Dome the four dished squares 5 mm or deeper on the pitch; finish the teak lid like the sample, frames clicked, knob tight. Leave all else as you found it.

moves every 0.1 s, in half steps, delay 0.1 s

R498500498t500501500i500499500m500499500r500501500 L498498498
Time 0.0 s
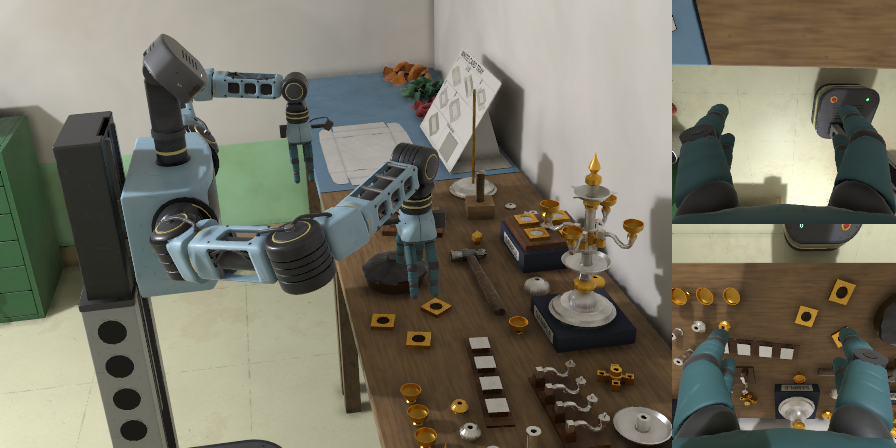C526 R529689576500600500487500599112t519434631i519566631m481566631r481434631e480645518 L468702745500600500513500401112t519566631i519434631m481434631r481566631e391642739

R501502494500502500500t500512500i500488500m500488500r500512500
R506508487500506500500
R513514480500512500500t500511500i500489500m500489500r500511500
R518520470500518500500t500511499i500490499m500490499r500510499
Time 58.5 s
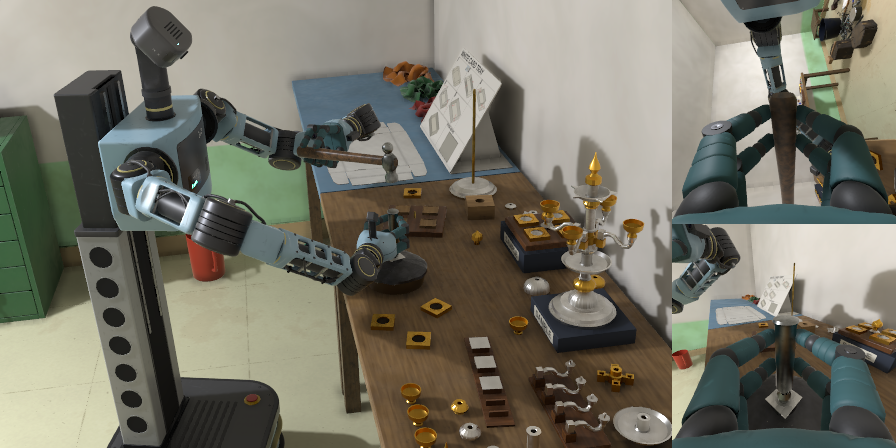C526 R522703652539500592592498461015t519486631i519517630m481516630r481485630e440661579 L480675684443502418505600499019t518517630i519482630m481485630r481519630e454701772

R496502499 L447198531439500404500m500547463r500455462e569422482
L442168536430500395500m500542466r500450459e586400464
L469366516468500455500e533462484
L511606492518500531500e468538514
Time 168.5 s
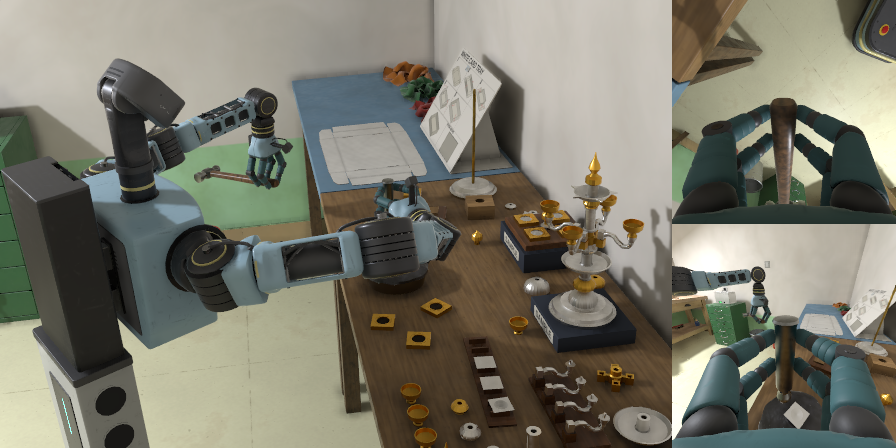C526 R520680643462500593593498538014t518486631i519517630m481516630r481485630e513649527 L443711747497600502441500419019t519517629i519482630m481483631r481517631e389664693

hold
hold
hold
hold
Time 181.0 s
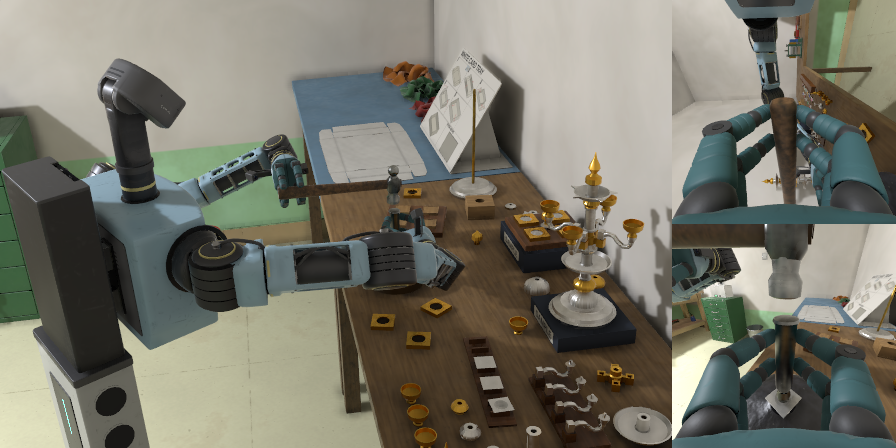C526 R523703652462501593593497538014t518486631i519517630m481516630r481485630e513663542 L468675646518503402503600503019t518517630i519482631m481485630r481519630e387696682

L498498498501500494500
hold
hold
hold
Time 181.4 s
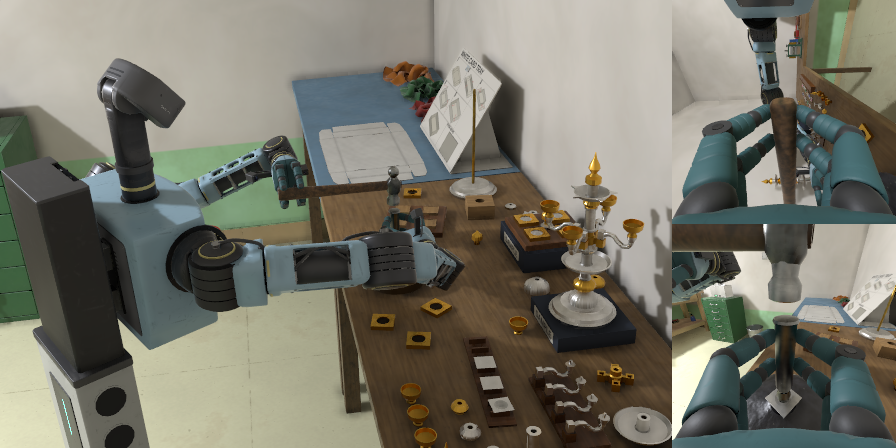C526 R523703652462501593593497538014t518486631i519517630m481516630r481485630e513663542 L468676646518503402503600503019t518517630i519482631m481485630r481519630e387697682

L489426494504502470500
L475346490508502441500e524468514
L459252488514502403500e550438521
L451238489515500395500e562422521
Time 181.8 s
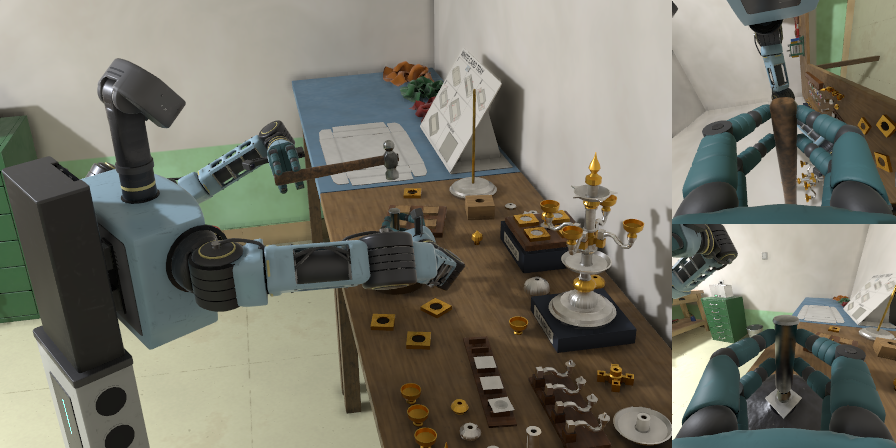C526 R523703652462501593593497538014t518486631i519517630m481516630r481485630e513663542 L467666646518502402515599505019t519517630i519482631m481485630r481520631e389695683

L479402493504500458500e523476505
L520622499490500541500e471542488
L557806508480500610500e448588468
L561842511479500622500e467582461
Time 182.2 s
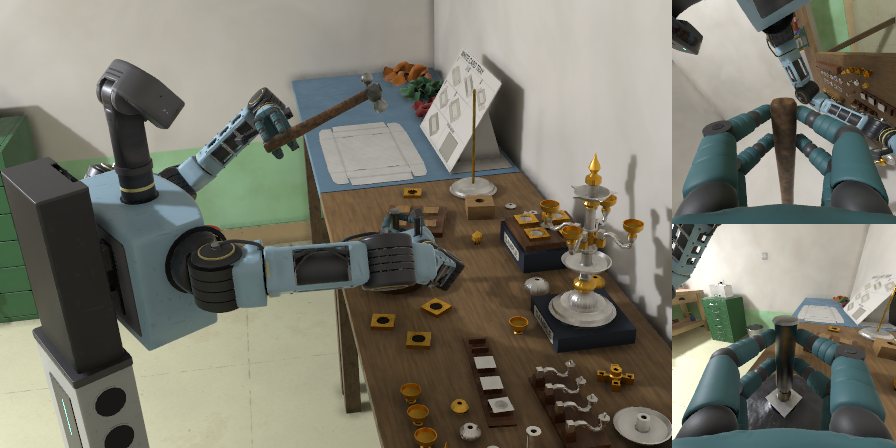C526 R523703652462501593593497538014t518486631i519517630m481516630r481485630e513663542 L465651645518501402535594508019t518517630i519482631m481484630r481519630e393689685

L518640501493500550500e484532484
L471384492510500457500e506474513
L441198488522498390500m500547463r500454461e538424534
L435168489522500376500t500472485i500547462m500543466r500450459e564404531
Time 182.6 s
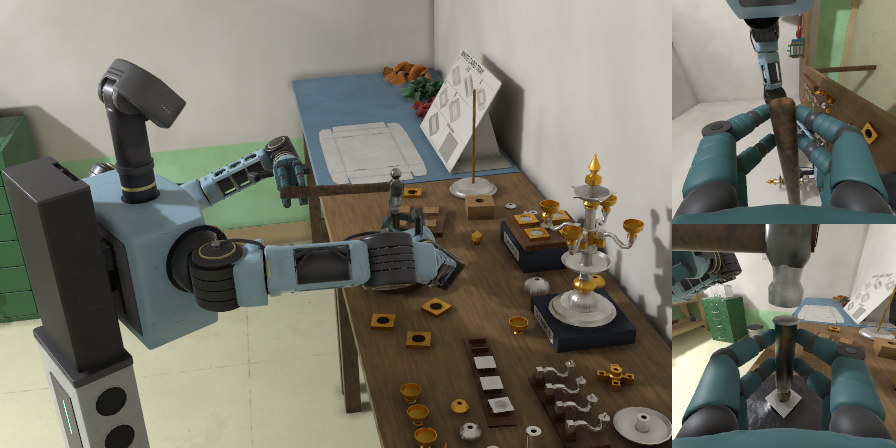C526 R523703652462501593593498538014t518486631i519517630m481516630r481485630e513663542 L468668646518501402514599504019t519517630i519482631m481486630r481521631e388697682

L469366492510500447500e527466510
L514606498493500535500e475536488
L555800508481500606500t500470484i500546463m500545463e450586469
L559838510479500620500e467582461
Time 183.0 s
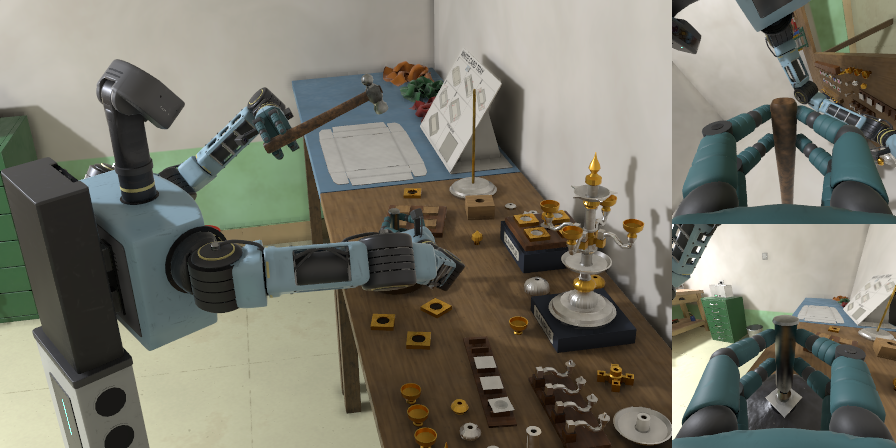C526 R523703652462501593593497538014t518486631i519517630m481516630r481485630e513663542 L465652645519502402534594508019t518517630i519482630m481484630r481519630e393689685

L518638501493500550500e486532484
R499504496 L473384492508500457500m500543465e506474513
R499502496 L443198488522498390500i500545464m500547463r500454461e538424534
L435168489522500376500i500547462m500542466r500450459e564404531
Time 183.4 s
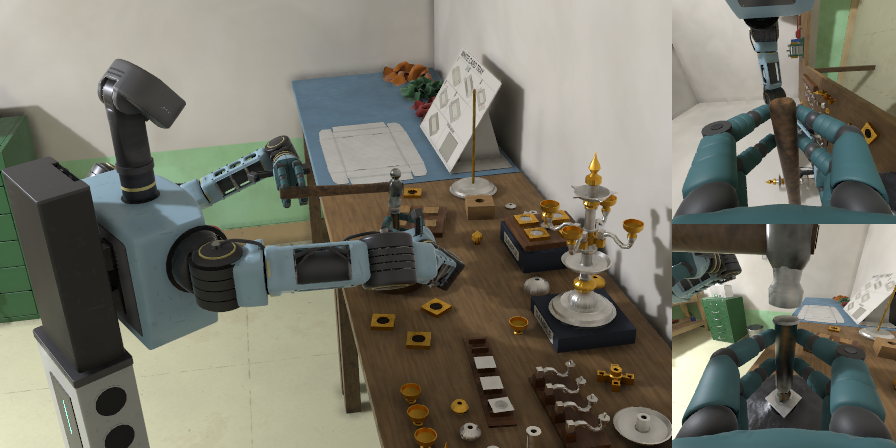C526 R523703652462501593593498538014t518486631i519517630m481516630r481485630e513663542 L468668646518501402513599504019t519517630i519482630m481486630r481521631e388697682

L469366492510500447500e527466510
L514606498493502535500e475536488
L555798508481500606500e450586469
L559838510479500622500e467582461
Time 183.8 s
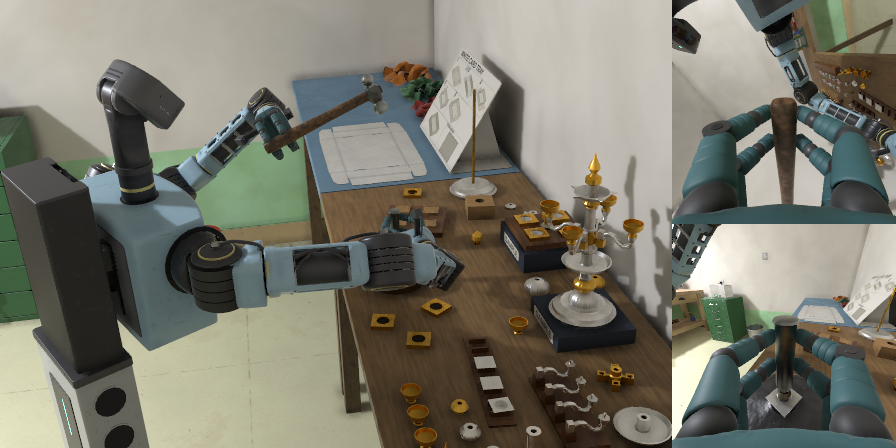C526 R523703652462501593593497538014t518486631i519517630m481516630r481485630e513663542 L465652645519502402534594509019t518517630i519482630m481484630r481519630e393689685

R498504498 L518638501491500549500e484532484
R499504496 L473384492508500457500e506474513
R499502496 L443198488522498390500i500545464m500547463r500454462e538424532
L435168489522500376500i500547462m500542466r500450460e564404531
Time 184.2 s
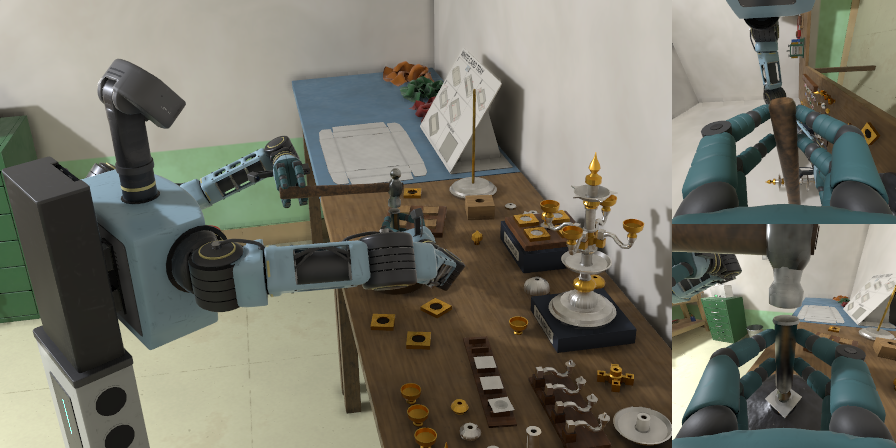C526 R523703652462501593593497538014t518486631i519517630m481516630r481485630e513663542 L468668646518501402513599504019t519517630i519482630m481486630r481521630e388697682

L469366492510500447500e527466510
L514606498493502535500e475536488
L555798508481500606500i500546463m500545465r500452460e450586469
R500504500 L559838510479500620500e467582461
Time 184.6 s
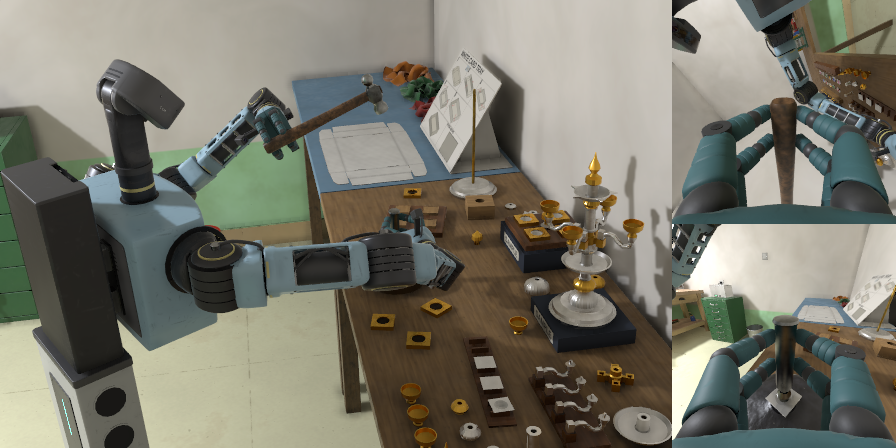C526 R523703652462501593593497538014t518486631i519517630m481516630r481485630e513663542 L465652645519502402533594509019t518517630i519482630m481484630r481518630e393689685

L518638501493500550500e484532484
L473382492508500457500e506474513
L443198488522498390500i500545464m500547463r500454462e538424534
R499502496 L435168489522500376500i500547462m500542466r500450459e564404531
